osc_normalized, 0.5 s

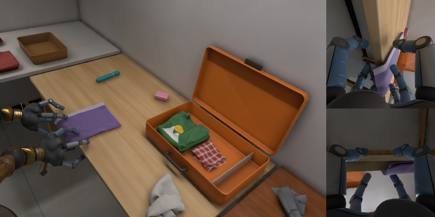R 628 -103 -8, 90 15 -41, 17 75 65, 88, tips 0 -54 179, 54 0 179, 0 54 179, -54 0 179. L 630 115 -8, 90 -17 -41, 41 64 65, 88, tips 0 54 179, 53 0 179, 0 -54 179, -54 0 179. Base. Camera 365 -920 850, 54 58 -61, 77 -63 8

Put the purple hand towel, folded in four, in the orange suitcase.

[-0.018, 0.007, 0.019, -0.001, 0.002, -0.077, 0.16, 0.000, 0.019, -0.003, -0.023, 0.000, -0.003, 0.000, -0.029, -0.003, 0.026, 0.000, -0.003, -0.018, -0.004, 0.017, 0.000, 0.002, 0.083, 0.16, 0.000, -0.019, -0.003, -0.023, 0.000, -0.003, 0.000, 0.018, -0.002, 0.023, 0.000, -0.003, 0.000, 0.000, 0.000]
